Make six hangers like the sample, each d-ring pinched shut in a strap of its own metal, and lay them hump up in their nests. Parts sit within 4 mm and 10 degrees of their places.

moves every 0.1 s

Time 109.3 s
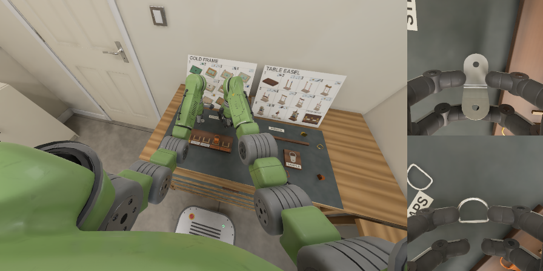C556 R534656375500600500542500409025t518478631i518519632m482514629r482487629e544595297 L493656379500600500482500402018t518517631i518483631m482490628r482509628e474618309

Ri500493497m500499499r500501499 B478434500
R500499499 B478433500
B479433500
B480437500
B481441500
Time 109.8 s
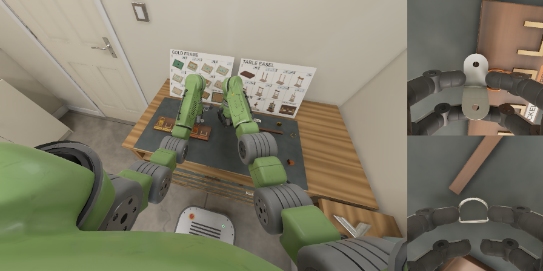C556 R534656375500600500542500409025t518478631i518519631m482512628r482488628e543595298 L492656380499600500482500402018t518517631i518483631m482490628r482509628e473618309

B483448500
B485456500
Rt500505498 B488466500
B492476500
B496487500
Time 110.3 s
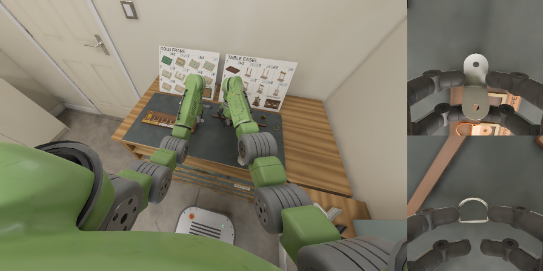C556 R533656375499600500542500409025t518478631i518519632m482512628r482488628e542595299 L492656380499600500482500402018t518517631i518483631m482490628r482509628e472618310

hold
hold
hold
hold
Rt500504498
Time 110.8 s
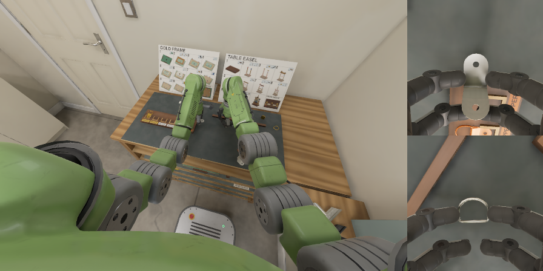C556 R534656375500600500542500409025t518478631i518519632m482512628r482488628e544595297 L493656379500600500482500402018t518517631i518483631m482490628r482509628e474618308

hold
Ri500494497
hold
hold
R507499495500505500500 L507499494500516500500
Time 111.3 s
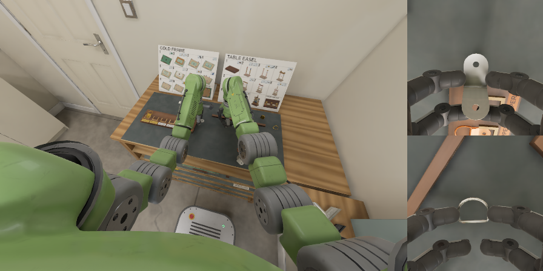C556 R534656375500600500542500409025t518478631i518519631m482512628r482488628e544595298 L492656379500600500482500402018t518517631i518483631m482490628r482509628e473618309

R515498491500511500500 L514499488500533500500
R524498486500518500500 L519499484500543500500
R530498484500522500500 L520498484500544500500
R537498480500527500500 L520499485500544500500
R541498479500532500500 L519499485500544500500
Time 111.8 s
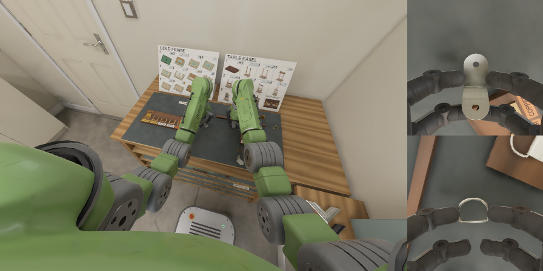C556 R546655369500600500510500401025t518478631i518519631m482512628r482488628e550601292 L501656373500600500424500435018t518517631i518483631m482490628r482509628e476618304

R542498478499533499500 L518500485499544500500
R541498478499532499500 L519499485499544500500
R537498480499529499500 L519500485500545500500
R532498483499525500500 L519499485500545499500
R525498487500520500500 L518499486500544499500
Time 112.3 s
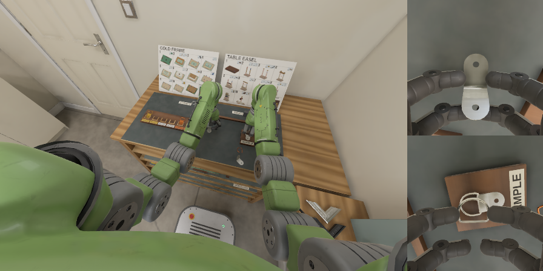C556 R566655359500600500458500409025t518478631i518519631m482512628r482488628e558607284 L511656366500600500400500509018t518517631i518483631m482490628r482509628e479617300

R520499489500515499500 L518500486500544500500
R511499493499508499500 L518500485500544500500
L518500485500544500500
L518499486500544500500
R499499500500500500500 L518500486500544500500
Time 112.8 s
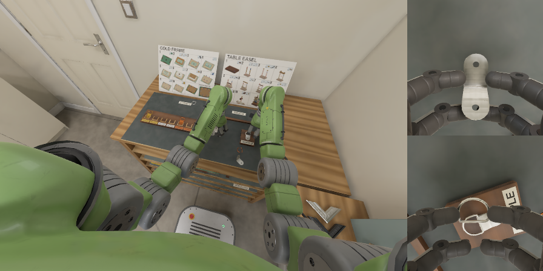C556 R571655356500600499446500416025t518478631i518519631m482512628r482488628e560608282 L520656359500600500436500577018t518517631i518483631m482490628r482509628e483615295

L518501485500544500500
L518502485500545499500
L517505487500545499500
L514511488500542500500
Re500501502 L509517492500530500500e502497495
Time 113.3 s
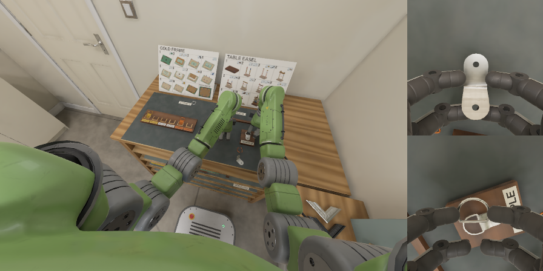C556 R571654357500600499446500416025t518478631i518519631m482512628r482488628e560608282 L529659353500600500509500600018t518517631i518483631m482490628r482509628e485614292

L505521495500518500500t500496498i500506498
L502518498500508500500t500499499i500502499
L500514498t500501500i500499500m500499500r500501500
L499506499t500502500m500498500r500502500
Lt500503500i500497500m500497500r500503500
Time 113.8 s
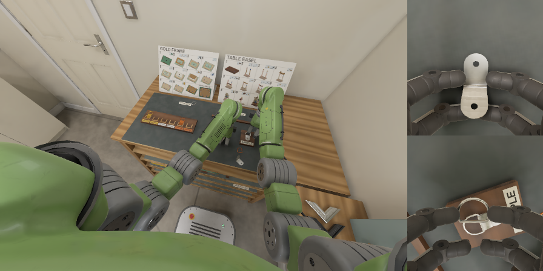C556 R571655357500600499446500416025t518478631i518519631m482512628r482488628e560609282 L531668352500600500525500597019t518518631i518483631m482489628r482510628e485616290

Lt500505500i500494500m500491501r500509501
Lt500508500i500490500m500487502r500514502
Li500493499m500488502
Lr500508501
Lt500501500
